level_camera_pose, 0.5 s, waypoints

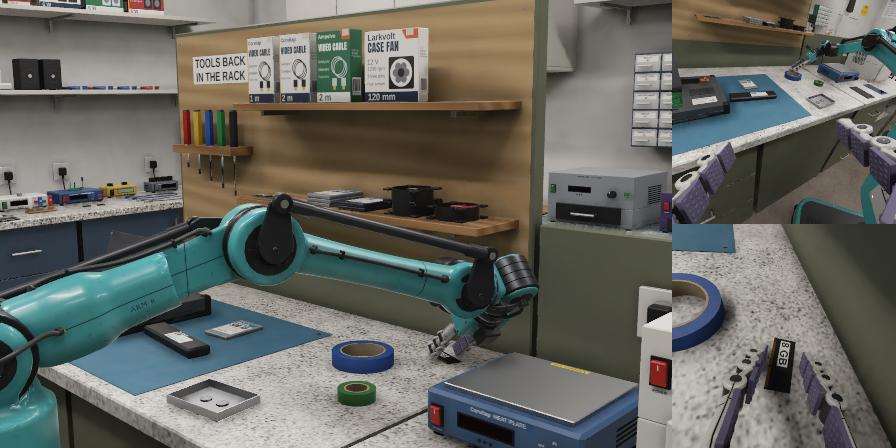R 197 452 1358, -29 66 69, 92 0 39, 42. L -698 271 1277, 93 33 15, 27 -36 -89, 116. Camera 471, 0 16 99, 100 1 0
R549613590471566569592500539042 L326568569593533515527464411116

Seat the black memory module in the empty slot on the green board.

R549613589471566569593500538000
